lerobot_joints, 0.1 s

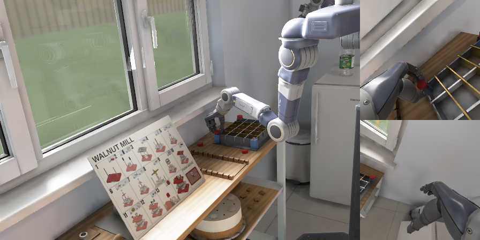R joints 74 85 -49 100 77 -96 18, 462 -374 421, 0 0 -100, 100 0 0, 96, tips 15 -12 123, 21 106 124, 4 106 125, -13 107 122, -28 104 102. L joints -11 18 5 84 -5 -64 12, 564 146 65, 3 -7 -100, -100 -8 -2, 20, tips 15 -28 124, 24 -64 125, 5 -63 125, -10 -44 56, -22 -42 51. Torso joints 615. Base. Camera -590 1290 706, 74 -59 -33, -65 -75 -10
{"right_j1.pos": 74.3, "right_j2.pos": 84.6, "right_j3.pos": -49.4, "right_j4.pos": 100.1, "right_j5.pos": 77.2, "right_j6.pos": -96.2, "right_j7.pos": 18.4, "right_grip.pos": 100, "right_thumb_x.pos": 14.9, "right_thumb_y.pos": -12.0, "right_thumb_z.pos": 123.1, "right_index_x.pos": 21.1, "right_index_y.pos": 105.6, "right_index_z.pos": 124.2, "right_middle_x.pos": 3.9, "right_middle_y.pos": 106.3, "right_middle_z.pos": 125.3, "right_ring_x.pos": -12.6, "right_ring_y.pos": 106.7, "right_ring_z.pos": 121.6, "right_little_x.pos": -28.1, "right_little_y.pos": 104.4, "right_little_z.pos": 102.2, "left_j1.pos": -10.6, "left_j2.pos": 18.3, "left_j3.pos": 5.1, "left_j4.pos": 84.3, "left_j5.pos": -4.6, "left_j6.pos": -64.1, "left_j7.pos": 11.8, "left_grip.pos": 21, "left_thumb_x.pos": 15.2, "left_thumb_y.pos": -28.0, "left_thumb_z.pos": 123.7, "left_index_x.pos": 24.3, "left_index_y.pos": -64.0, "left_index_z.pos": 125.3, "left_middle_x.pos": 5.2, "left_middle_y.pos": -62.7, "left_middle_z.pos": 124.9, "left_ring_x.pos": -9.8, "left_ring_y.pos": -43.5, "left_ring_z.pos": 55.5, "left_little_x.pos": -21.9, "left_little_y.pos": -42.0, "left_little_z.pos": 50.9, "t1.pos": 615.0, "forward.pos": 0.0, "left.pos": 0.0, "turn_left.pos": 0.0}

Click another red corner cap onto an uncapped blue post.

{"right_j1.pos": 74.4, "right_j2.pos": 84.5, "right_j3.pos": -49.3, "right_j4.pos": 100.3, "right_j5.pos": 77.2, "right_j6.pos": -96.2, "right_j7.pos": 18.4, "right_grip.pos": 100, "right_thumb_x.pos": 14.9, "right_thumb_y.pos": -12.0, "right_thumb_z.pos": 123.1, "right_index_x.pos": 21.1, "right_index_y.pos": 105.6, "right_index_z.pos": 124.3, "right_middle_x.pos": 3.9, "right_middle_y.pos": 106.3, "right_middle_z.pos": 125.3, "right_ring_x.pos": -12.6, "right_ring_y.pos": 106.7, "right_ring_z.pos": 121.6, "right_little_x.pos": -28.2, "right_little_y.pos": 104.3, "right_little_z.pos": 102.2, "left_j1.pos": -10.7, "left_j2.pos": 18.3, "left_j3.pos": 5.1, "left_j4.pos": 84.6, "left_j5.pos": -4.8, "left_j6.pos": -63.9, "left_j7.pos": 11.9, "left_grip.pos": 6, "left_thumb_x.pos": 17.4, "left_thumb_y.pos": -52.2, "left_thumb_z.pos": 115.8, "left_index_x.pos": 21.7, "left_index_y.pos": -52.1, "left_index_z.pos": 121.5, "left_middle_x.pos": 5.2, "left_middle_y.pos": -52.3, "left_middle_z.pos": 120.6, "left_ring_x.pos": -9.9, "left_ring_y.pos": -43.7, "left_ring_z.pos": 55.2, "left_little_x.pos": -21.5, "left_little_y.pos": -42.0, "left_little_z.pos": 51.0, "t1.pos": 615.5, "forward.pos": -0.2, "left.pos": 0.1, "turn_left.pos": 0.0}
